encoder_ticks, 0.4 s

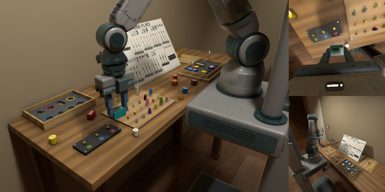R joints -44 28 16 112 -11 41 79, 317 390 116, 0 1 -100, -22 -98 -1, 43. Torso joints 561. Base. Camera -131 835 480, 54 -71 -46, -80 -60 -3
1549,2370,2226,3321,1925,2511,2942,43,561,0,0,2048

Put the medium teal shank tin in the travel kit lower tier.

1650,2244,2198,3479,1978,2471,2910,33,561,0,0,2048
